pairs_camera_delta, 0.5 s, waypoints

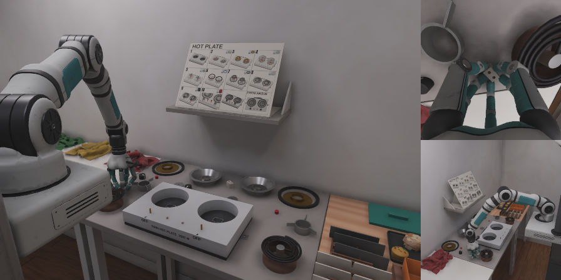R -378 201 1198, 1 98 20, -100 2 -7, 31, tips 0 -25 147, 19 -7 147, 15 20 147, -13 17 146, -14 -4 147. Base. Camera 609, -1 -94 -33

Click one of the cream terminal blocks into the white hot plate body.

position x=+0 y=-8 z=-3 grip=-22 thumb thumb_x=+0 thumb_y=+18 thumb_z=-9 index index_x=-25 index_y=+8 index_z=-15 middle middle_x=-14 middle_y=-20 middle_z=-13 ring ring_x=+14 ring_y=-18 ring_z=-13 little little_x=+22 little_y=+6 little_z=-17 | base forward=+1 left=+0 turn_left=+0.0
